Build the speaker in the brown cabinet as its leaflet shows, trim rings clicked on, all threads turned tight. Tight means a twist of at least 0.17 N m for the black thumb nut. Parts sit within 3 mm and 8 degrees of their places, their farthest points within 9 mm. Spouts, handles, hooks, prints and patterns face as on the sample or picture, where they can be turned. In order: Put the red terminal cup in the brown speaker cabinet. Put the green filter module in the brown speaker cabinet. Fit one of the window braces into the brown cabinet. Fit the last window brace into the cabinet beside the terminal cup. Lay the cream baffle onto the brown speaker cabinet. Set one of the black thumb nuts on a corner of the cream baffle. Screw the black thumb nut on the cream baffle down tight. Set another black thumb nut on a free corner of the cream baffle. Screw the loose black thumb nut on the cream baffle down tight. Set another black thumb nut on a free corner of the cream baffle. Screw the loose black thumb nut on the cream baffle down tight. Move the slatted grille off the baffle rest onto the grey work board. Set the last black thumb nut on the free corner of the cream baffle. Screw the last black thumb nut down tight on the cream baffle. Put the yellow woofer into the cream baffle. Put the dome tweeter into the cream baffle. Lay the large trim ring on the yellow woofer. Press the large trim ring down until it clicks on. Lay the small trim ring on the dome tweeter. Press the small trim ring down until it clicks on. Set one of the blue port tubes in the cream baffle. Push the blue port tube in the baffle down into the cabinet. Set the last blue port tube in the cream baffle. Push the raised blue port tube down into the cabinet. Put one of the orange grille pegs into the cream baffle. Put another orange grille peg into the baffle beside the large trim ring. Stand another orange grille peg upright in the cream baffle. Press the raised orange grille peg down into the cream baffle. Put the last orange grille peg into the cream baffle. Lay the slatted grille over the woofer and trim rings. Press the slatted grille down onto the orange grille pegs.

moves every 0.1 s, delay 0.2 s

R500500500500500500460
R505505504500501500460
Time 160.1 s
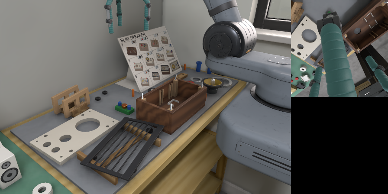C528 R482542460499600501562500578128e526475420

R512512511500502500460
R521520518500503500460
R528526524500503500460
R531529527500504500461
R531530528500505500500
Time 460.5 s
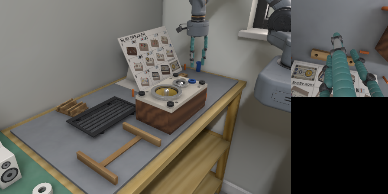C528 R563597530504600501532500405052e590484497

R512509550502515499500
R513509549503514499500
R513509549503514499500
R512508548502514499500
R511508546502513500500
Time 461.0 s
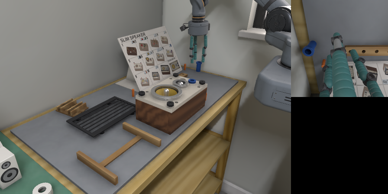C528 R570602557506600502505501400052e591495512

R508507537503511500500
R506505526502508500500
R502502513
hold
hold
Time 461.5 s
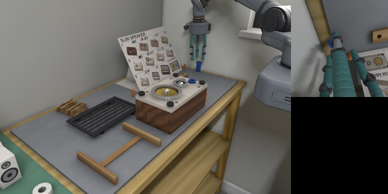C528 R575605576507600502484503401052e592510524

R500500500501500499500
R500500500
hold
hold
hold
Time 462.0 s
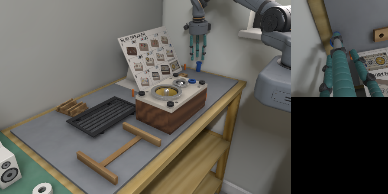C528 R575605576508600503484504401052e592511524

R500507498
R499515497
R500517498e502509502
R501514499500500500475
R501507500
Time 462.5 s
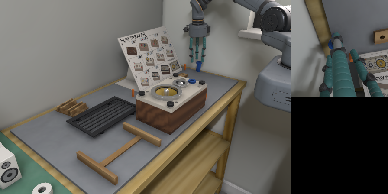C528 R575609576508600503484504401052e591512524

hold
R499500500
hold
hold
hold
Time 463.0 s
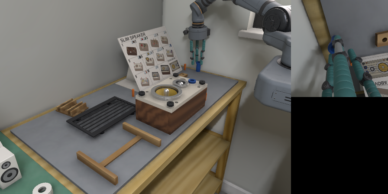C528 R575612576508600503484504401039e592514525

hold
R500498499
R499489496500499500500
R496480490500498500500
R489478475499495499500
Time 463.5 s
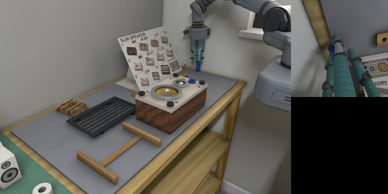C528 R575611575508600503485504401038e592514525

R483481460498492498500
R480484453498490498500
R480484452498490498500
R481484452497490498500
R481484452497490498500
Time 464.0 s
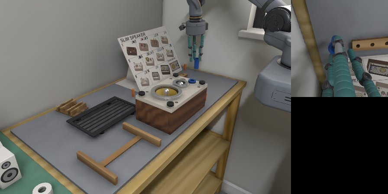C528 R567601558509600503498503400037e589499515

R480485452497490498500
R480484452497490498500
R480484453497490498500e492487473
R480484453497490498500
R480485453497490498500
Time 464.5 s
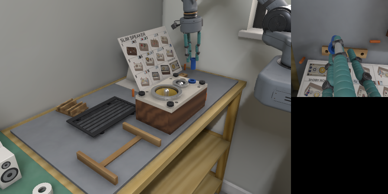C528 R557592532512599502517500401037e584487499

R479484452497490498500
R479484452497490498500
R480484453497491499500
R481485453497491499500
R480486453497490498500
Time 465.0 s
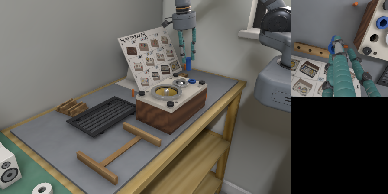C528 R546584507515599501535495406037e579480484

R481491455497490498500
R482497460497491499500
R489509474498495499500
R496517490
R500514499
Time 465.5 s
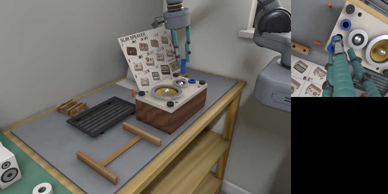C528 R536579483517599499550490414037e573477472

hold
hold
hold
R500503500500499500500
R501506501
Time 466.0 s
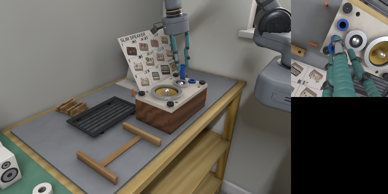C528 R536584482517598498550490414037e570479471

R501505501
R500503501
R498501501
R498501501
hold
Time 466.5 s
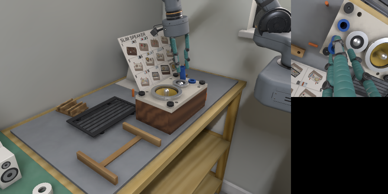C528 R536586482517598499551490414037e570480471

R500502500501500502500
R502502499503500505500
R504502498504500508500
R505503498504500508500
R505504497504500507500
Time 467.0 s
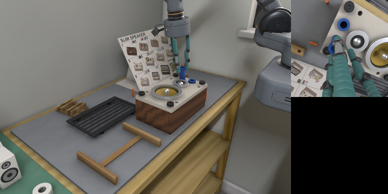C528 R536586482513599501551495414037e571479471

hold
R502503499500500500500
R501502500
hold
R500500500500500500500
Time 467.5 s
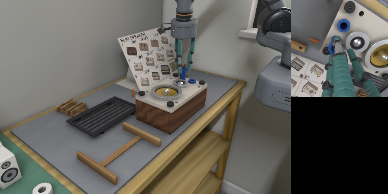C528 R538587481504600506551504414037e579475468

hold
hold
hold
R500500500500500500512
hold
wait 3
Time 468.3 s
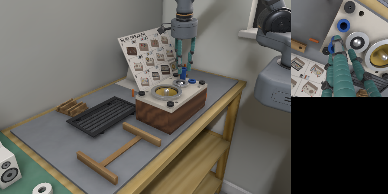C528 R538587481503600506551504414043e579475468

hold
hold
R501494501499500500500
R502487502498500501500
R504490505496500502500
R506499508495501503462
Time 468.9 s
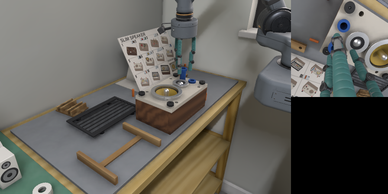C528 R538586481504600506551503414050e580475468

R504503508
R501502504498500501500
hold
R500500499
hold
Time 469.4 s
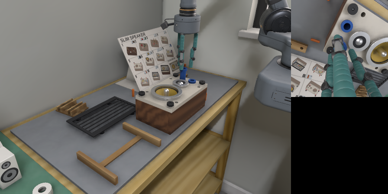C528 R539584484500600500551500414039e584474472

hold
hold
hold
R500505500
R500510500
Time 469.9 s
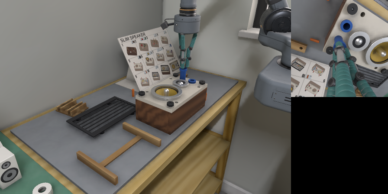C528 R539584484500600500551500414012e584474472

R500513500
R500515500
R500517500
R500518500
R500518500
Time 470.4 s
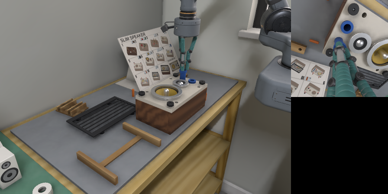C528 R540587484499600500551500414012e582475472

R500517500
R500516500
R500514500
R500513500
R500513500
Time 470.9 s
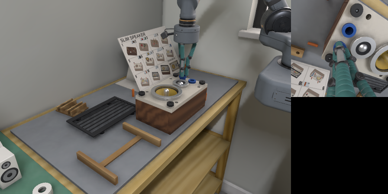C528 R539594484499600500551500414012e578478473

R500513500
R500514500
R500515500
hold
hold
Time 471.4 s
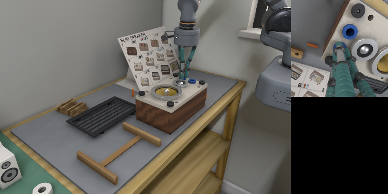C528 R540596484499600500551501414012e577479474

R500516500
R500517500
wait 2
R500506500
R501493500500501498500
R511480501500508499500
R525473501500517500513
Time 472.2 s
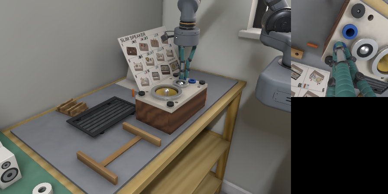C528 R539596484499600500551501414012e577479474

R539487502500525500500
R545507503500531500500
R544521504500532500500
R541527503500529499500
R530534501500521499500e498515511
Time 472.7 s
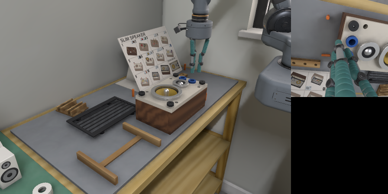C528 R554590485499600500518501402024e591472473

R518540500500513500500e489524512
R508536500e483525510
R501526500e484519507
R499513500500500500500e493511503
R500504500e498503501
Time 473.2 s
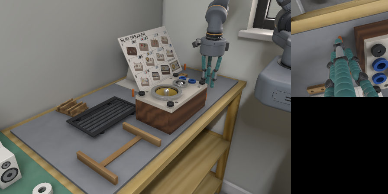C528 R568608486500600500484500401025e589480478

hold
hold
R498509499
R497518498
R498520498
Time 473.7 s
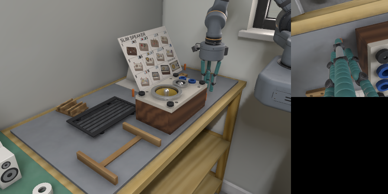C528 R568612486500600500484500401025e587483479

R499516499500500500476
R500509500
hold
hold
hold
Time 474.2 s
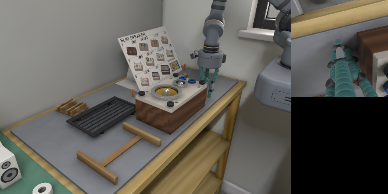C528 R567620485500600500484500401018e580489480

hold
hold
hold
R500498500
R500488500
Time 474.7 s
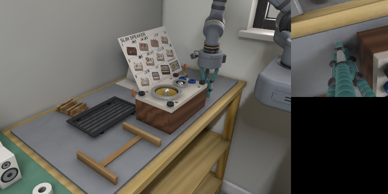C528 R567620485500600500484500401010e580489480

R500475500
R500461500
R500452500
R499449499500499500500
R496450496499496499500
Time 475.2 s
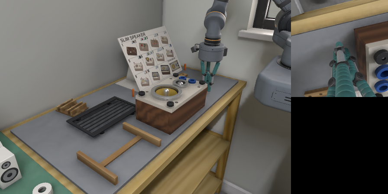C528 R567610485499600500484500401010e588481478

R488458485499487499500
R479469474500477499500
R472483464500469499500
R468495459500465500500
R467501457499463500500
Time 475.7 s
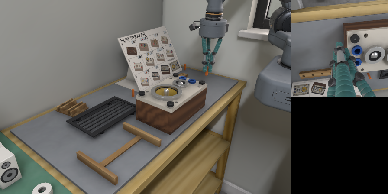C528 R562586479499600500503500400010e602469469

R468501458499462500500
R468501458499463501500
R467501458499463501500
R468501458500463501500
R468501458500464501500
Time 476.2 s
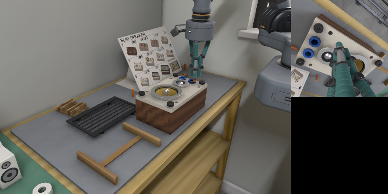C528 R545585457500600500565500424010e588471460

R469503459499465500500
R472506464499468500500e474514481
R481513477499479501500e481514487
R492517490499490501500e487510493
R499512498
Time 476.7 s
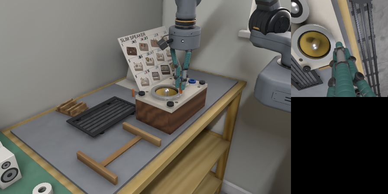C528 R528586435500600501598500480010e572476448

hold
hold
hold
R499503500501500500500
R499507500
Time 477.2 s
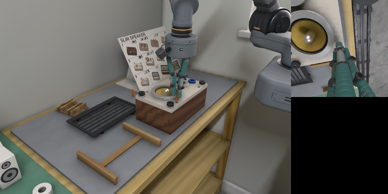C528 R526591432499600500599501489010e569478446

R499508500
R500508500
R501509501
R501511501
R500513500
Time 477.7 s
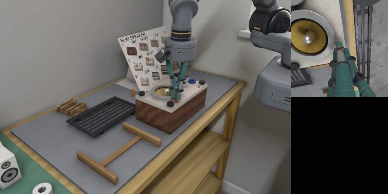C528 R526594432499600501599501489010e567480445

R500515500
R500517501
R500519501
R500517501
hold
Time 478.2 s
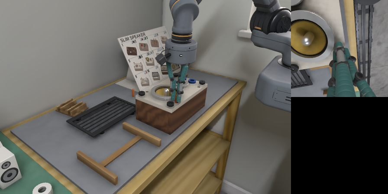C528 R526596432498600501599502489010e566481445

R500509501
R500503501
R500501501
hold
hold
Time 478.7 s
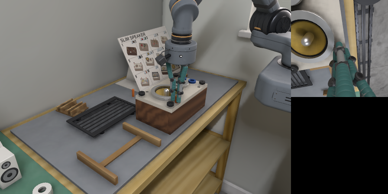C528 R526596432499600500599501489010e566481445

R500501500501500499510
R500501500501500499508
hold
hold
hold
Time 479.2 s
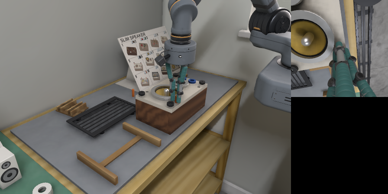C528 R526596432500600501599500489014e565481445

R500500500
R500498500
R500488500
R499476501
R495466507499504500500
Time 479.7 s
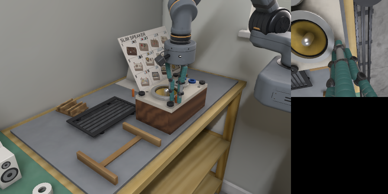C528 R526595432500600501599500489018e566481445

R489464516500508500506
R481481529500514500500
R475502538500519500500
R472514543500521500500
R471516544500521500500
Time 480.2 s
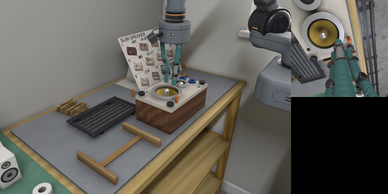C528 R520582441500600501596501474024e570476450

R472515544500521500500
R472515543501521501500
R471516543501522501500
R471516543501522501500
R471516544501521501500
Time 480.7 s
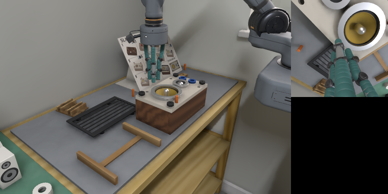C528 R505590464501600500579500439024e557485460

R471516543501521501500
R472516543501521501500
R473518541501520501500
R478524533501516501500
R484530524501512501500
